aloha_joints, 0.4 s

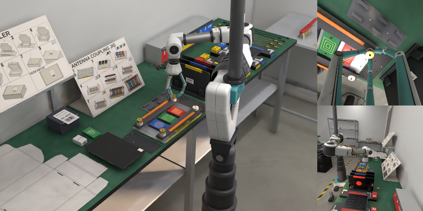R joints 63 85 -69 109 -96 83 -55, 401 -417 53, 0 0 -100, -19 -98 0, 30, tips 0 -21 199, 18 11 199, -18 10 199. Torso joints 339. Base. Camera -358 1534 1368, 33 -77 -55, -92 -40 0
[1.094, 1.492, -1.205, 1.906, -1.667, 1.441, -0.966, 0.17, 0.000, -0.021, 0.199, 0.018, 0.011, 0.199, -0.018, 0.010, 0.199, 0.339, 0.000, 0.000, 0.000]

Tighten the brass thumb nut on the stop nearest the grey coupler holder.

[1.105, 1.492, -1.226, 1.908, -1.670, 1.432, -2.089, 0.17, 0.000, -0.021, 0.199, 0.019, 0.010, 0.199, -0.018, 0.011, 0.199, 0.342, 0.000, 0.000, 0.000]
